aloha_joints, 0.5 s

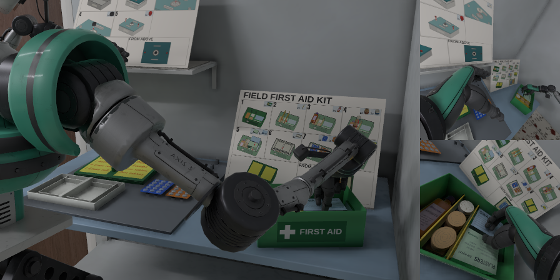R joints 7 53 18 80 80 -69 -47, 473 -525 64, 7 5 -100, 91 40 8, 17, tips 16 31 125, 23 62 125, 6 62 125, -10 40 66, -22 39 59. L joints 50 41 -19 127 75 -70 67, 438 35 386, -11 -83 -55, -98 17 -7, 96, tips 15 12 123, 21 -106 124, 4 -106 125, -13 -107 122, -28 -104 102. Torso joints 265. Base. Camera -470 -656 507, 87 39 -29, 41 -91 -1
[0.866, 0.713, -0.336, 2.216, 1.318, -1.222, 1.176, 1.00, 0.015, 0.012, 0.123, 0.021, -0.106, 0.124, 0.004, -0.106, 0.125, -0.013, -0.107, 0.122, -0.028, -0.104, 0.102, 0.119, 0.927, 0.322, 1.388, 1.394, -1.210, -0.813, 0.17, 0.016, 0.031, 0.125, 0.023, 0.062, 0.125, 0.006, 0.062, 0.125, -0.010, 0.040, 0.066, -0.022, 0.039, 0.059, 0.265, 0.000, 0.000, 0.000]

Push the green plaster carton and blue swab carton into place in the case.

[0.869, 0.712, -0.338, 2.215, 1.316, -1.223, 1.177, 1.00, 0.015, 0.012, 0.123, 0.021, -0.106, 0.124, 0.004, -0.106, 0.125, -0.013, -0.107, 0.122, -0.028, -0.104, 0.102, 0.101, 0.925, 0.341, 1.382, 1.401, -1.212, -0.832, 0.18, 0.014, 0.030, 0.124, 0.023, 0.062, 0.125, 0.007, 0.062, 0.125, -0.010, 0.041, 0.066, -0.021, 0.040, 0.059, 0.265, 0.000, 0.000, 0.000]
